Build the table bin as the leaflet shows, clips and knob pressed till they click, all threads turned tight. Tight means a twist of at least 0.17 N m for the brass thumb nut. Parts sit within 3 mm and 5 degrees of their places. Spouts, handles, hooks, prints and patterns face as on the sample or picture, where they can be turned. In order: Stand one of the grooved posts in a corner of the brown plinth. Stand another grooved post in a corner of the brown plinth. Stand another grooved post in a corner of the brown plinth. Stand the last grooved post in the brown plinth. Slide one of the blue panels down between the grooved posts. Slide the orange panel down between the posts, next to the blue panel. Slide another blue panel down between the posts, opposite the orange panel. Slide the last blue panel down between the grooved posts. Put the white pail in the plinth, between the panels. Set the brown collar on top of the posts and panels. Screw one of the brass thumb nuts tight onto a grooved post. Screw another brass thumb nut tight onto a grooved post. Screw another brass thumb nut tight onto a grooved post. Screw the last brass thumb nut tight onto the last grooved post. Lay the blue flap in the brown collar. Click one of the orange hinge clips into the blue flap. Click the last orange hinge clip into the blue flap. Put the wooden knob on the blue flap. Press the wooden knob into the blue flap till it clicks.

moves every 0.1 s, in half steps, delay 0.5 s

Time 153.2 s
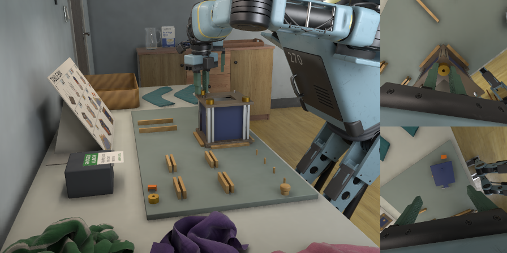C519 R519565617499600500599501490098e554504686 L512572548500600500582500557023e539503477

L500502500500618500500
L500502500500618500500e500504498
L500502500500618500500
L500502500500618500500
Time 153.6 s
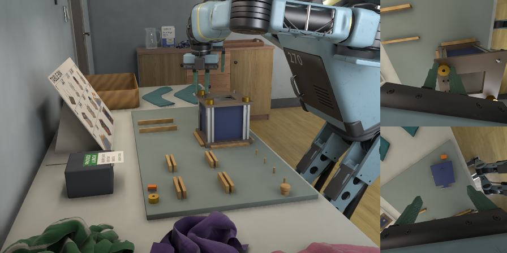C519 R519565617499600500599501490098e554504686 L512572548500600499596499472023e539506477

L500502500500620500500e500508496
L500502498500620498500
L500502498500618498500
L500502498500610498500e500504498
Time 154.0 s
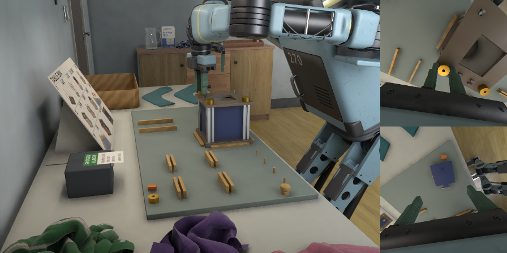C519 R519565617499600500599501490098e554504686 L512572548500600499538499408023e538508477

L500502498500570498500
hold
hold
hold
